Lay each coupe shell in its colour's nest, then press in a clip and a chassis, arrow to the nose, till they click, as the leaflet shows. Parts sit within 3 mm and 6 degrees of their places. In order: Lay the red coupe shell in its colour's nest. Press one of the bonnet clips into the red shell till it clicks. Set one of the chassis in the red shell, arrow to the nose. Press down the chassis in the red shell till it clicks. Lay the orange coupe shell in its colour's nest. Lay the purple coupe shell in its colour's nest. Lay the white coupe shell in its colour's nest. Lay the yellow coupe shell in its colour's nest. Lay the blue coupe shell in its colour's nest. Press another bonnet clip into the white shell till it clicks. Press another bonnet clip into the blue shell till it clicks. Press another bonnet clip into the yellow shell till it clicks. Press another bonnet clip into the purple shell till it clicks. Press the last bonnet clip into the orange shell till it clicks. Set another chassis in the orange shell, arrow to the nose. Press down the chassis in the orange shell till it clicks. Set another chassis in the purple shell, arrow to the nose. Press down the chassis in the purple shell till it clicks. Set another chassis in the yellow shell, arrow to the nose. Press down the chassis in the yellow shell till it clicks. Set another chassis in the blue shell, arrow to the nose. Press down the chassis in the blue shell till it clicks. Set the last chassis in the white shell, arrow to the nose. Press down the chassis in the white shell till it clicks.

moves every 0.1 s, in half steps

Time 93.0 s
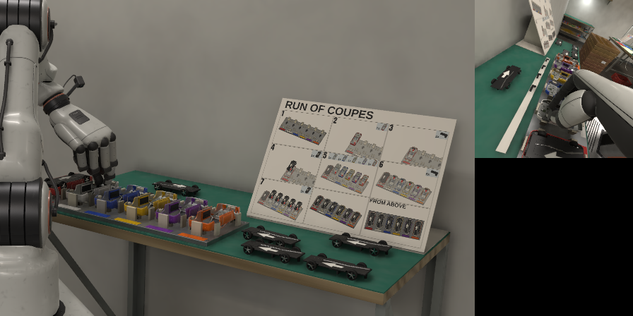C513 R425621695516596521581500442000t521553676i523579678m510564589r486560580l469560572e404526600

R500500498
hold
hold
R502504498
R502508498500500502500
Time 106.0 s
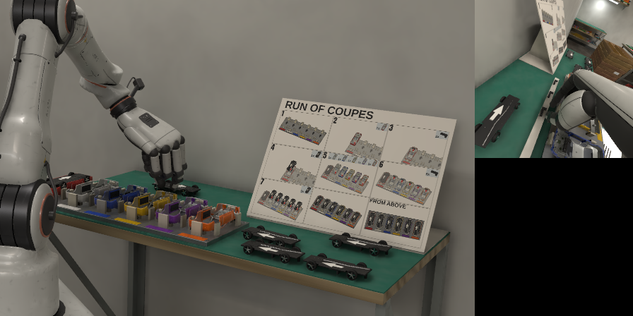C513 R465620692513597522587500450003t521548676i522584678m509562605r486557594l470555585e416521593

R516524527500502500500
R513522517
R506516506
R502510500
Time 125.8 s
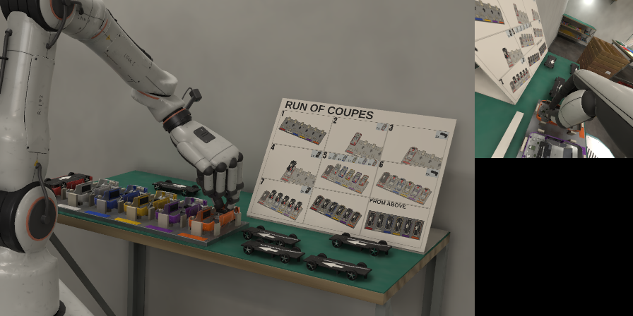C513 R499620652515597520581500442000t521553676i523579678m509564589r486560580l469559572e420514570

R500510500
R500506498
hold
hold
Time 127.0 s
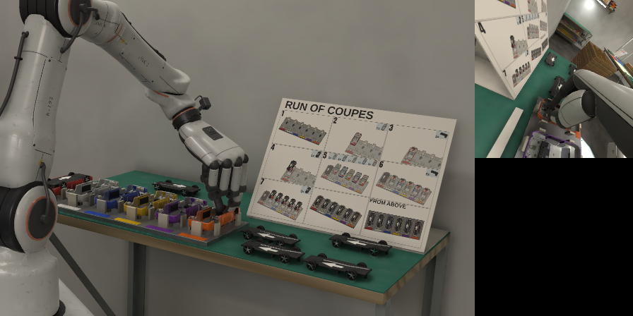C513 R499622653506600504582497442000t522553676i523580678m509564589r486560580l469559572e425517580

R500510496
R500500498
R500498498
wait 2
Rt500508498i501492498m500499501l500500501
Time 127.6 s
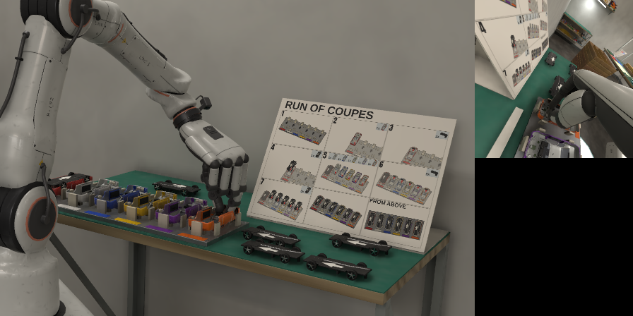C513 R499622653506600503582497442000t522553676i523580678m509564589r486560580l469559572e425517580

Rt500504499i500496499m500497505r500499502l501499502
R502498500t500499500i500501500m500499509r500497509l501498506
R504498504t500497500i500503500m500499509r500497512l501497506
R505496508
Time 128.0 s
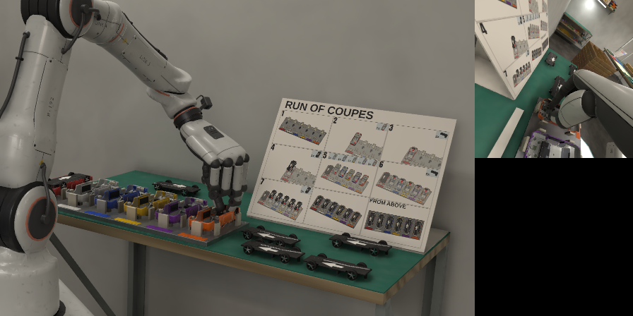C513 R500622654506600503582497442000t521552676i523581678m509562597r486557588l469557578e425517581

R505492508m499500503r500500506l500499502
R504480506m499500503l500500502
R504464502m500500503l500500502
R502462500m500500503l501500502
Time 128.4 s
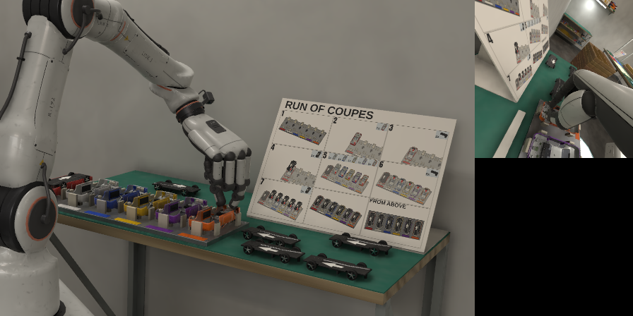C513 R501617655506600503582497442001t521550676i523583678m509562602r486557594l469556581e426518581

Rm500500503l501500502
Rm500500503l501500503
R500500498
Rl500499502
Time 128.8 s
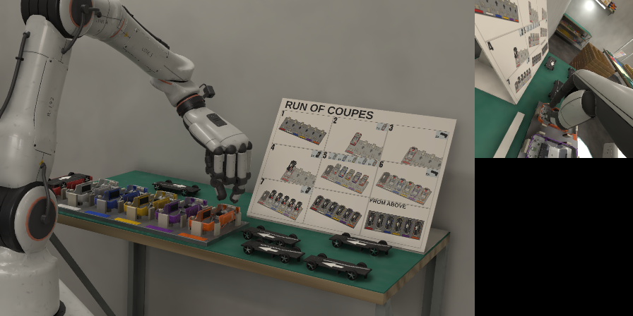C513 R501615656506600503582497442001t521550676i523583678m509562605r486557594l470556584e425517580

R507494488t500494500i499506500
R522490469500498500500t500488500i499511500
R544488445498482500500t500484500i499516500
R565492422498460502500t500483500i499518500
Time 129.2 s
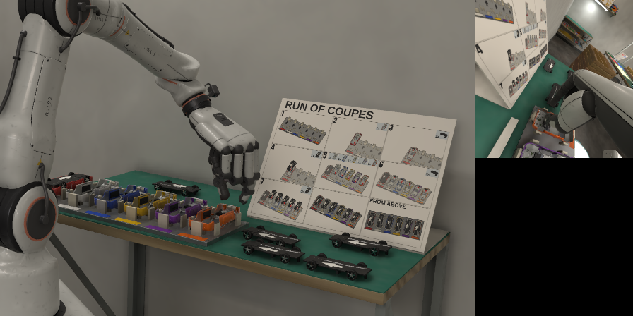C513 R506614650505600502585497447017t521539677i522593678m509562606r486557594l470555585e425516576

R576496409498444500500t500488500
R576498405498432500500
R565498416498434498500
R548496437498448496500
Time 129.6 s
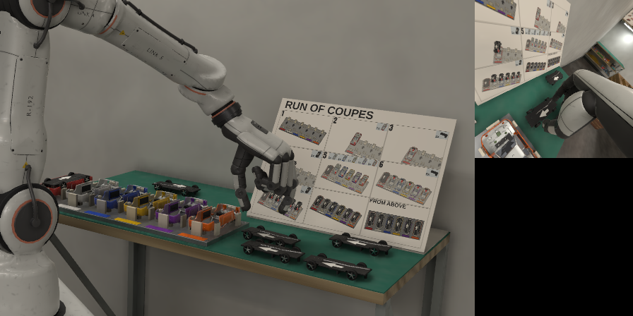C513 R522614631502600502600498491035t521528677i521606678m509562606r486557594l470555585e418513560

R535496454498458496500
R533496458498462498500
R533498460500464498500
R530498464500468498500
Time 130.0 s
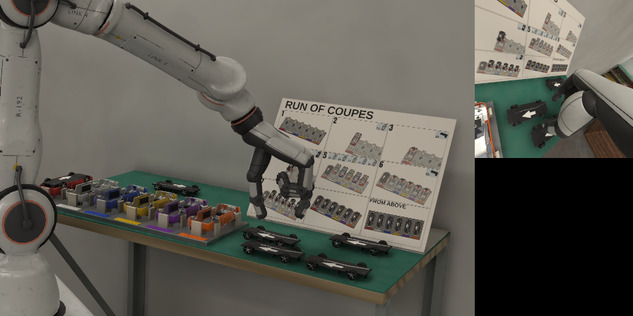C513 R529614622502600501598498521035t521527677i521606678m509562606r486557594l470555585e416513557

R526498468500472498500
R524498469500474498500
R524498469500474500500
R526496470500472500500
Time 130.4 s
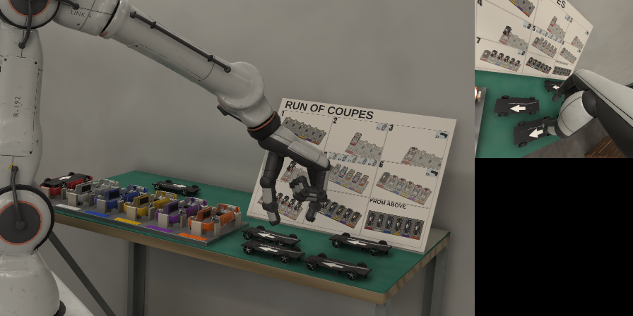C513 R535614615502600501591498541035t521527677i521606678m509562606r486557594l470555585e418513557

R526498468500472500500
R528500466500472500500
R530498464500470500500
R530500464500470500500
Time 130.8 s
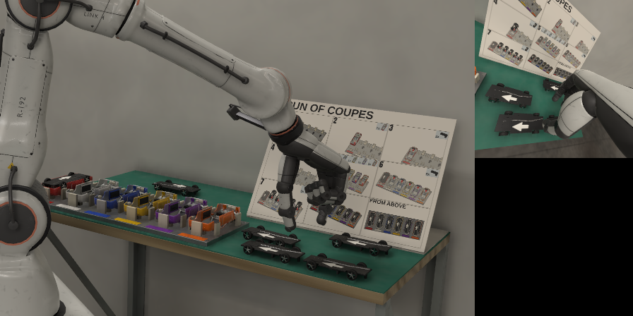C513 R541614609501600501581499558035t521527677i521606678m509562606r486557594l470555585e424513558

R530500464500470500500
R535504456500468500500
R546514443500462500500
R552524437500460500500
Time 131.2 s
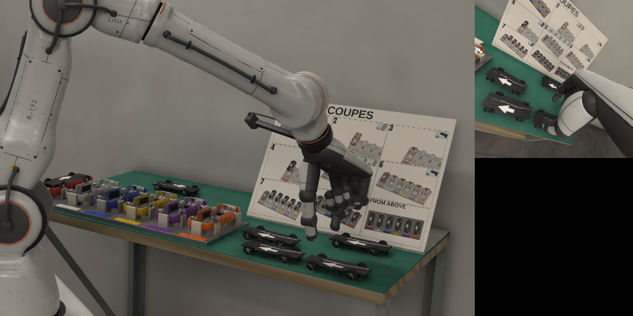C513 R550615598502600501562499579035t521527677i521606678m509562606r486557594l470555585e436516557

R537536454500472502500
R515542479500488502500
R500528494500496500500
hold
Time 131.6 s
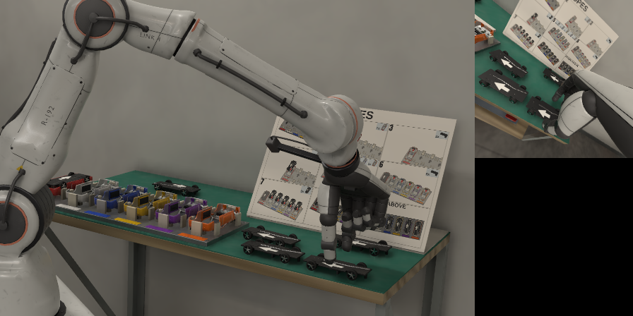C513 R555622592500600501550499587035t521527677i521606678m509562606r486557594l470555585e447519556

R498498500
hold
hold
hold
R496498500
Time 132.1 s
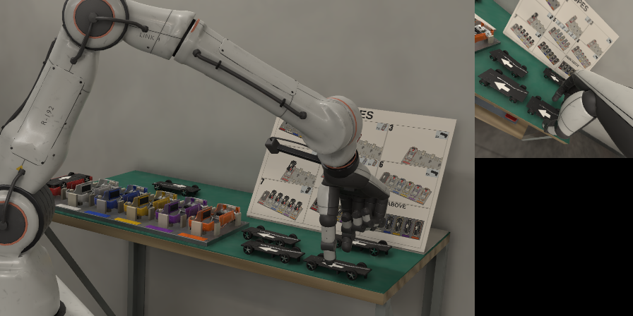C513 R555622592501600501550499587035t521527677i521606678m509562606r486557594l470555585e447519556

R496498502
hold
hold
hold
R498508500
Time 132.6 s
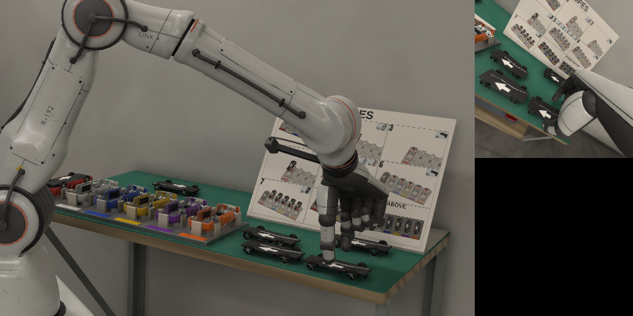C513 R555622592501600501550499587035t521527677i521606678m509562606r486557594l470555585e447519556

R498520500
R498524500
R498520500
R498516500
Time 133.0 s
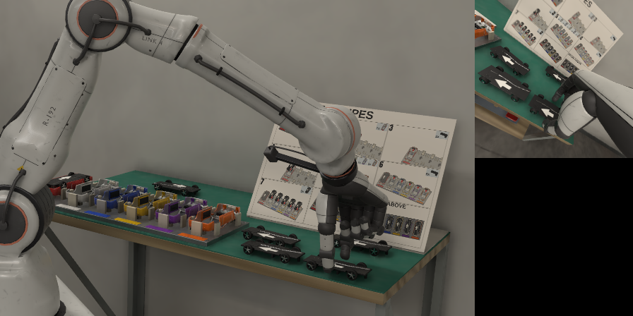C513 R555627593501600501550499587035t521527677i521606678m509562606r486557594l470555585e448520556

R498514500
hold
hold
hold
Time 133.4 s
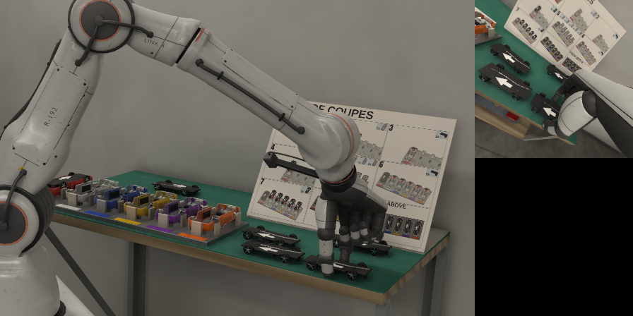C513 R555629593501600501550499587035t521527677i521606678m509562606r486557594l470555585e449520556

R498498498t500506500i500494500
Rt500512500i500489500
Rt500512500i500488500
Rt500501500i500498500r500500499
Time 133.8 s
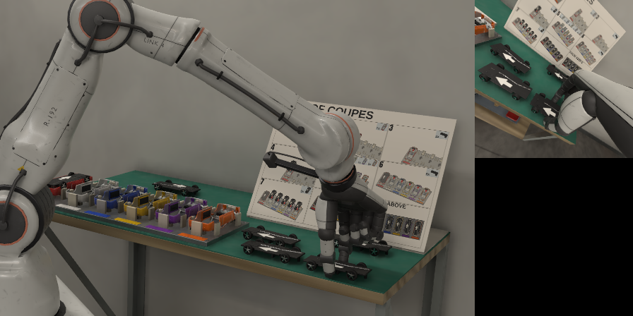C513 R555629592501600501550499586026t521534677i521600679m509562605r486557594l470555585e449520556

Rt501506498i501493498m500500497r500500497l501501497
Rt501512497i502488497m500499495r500500496l501501496
Rt501515497i502487497r500500496
Rt501516497i502485497m500500495r500500496l501501496
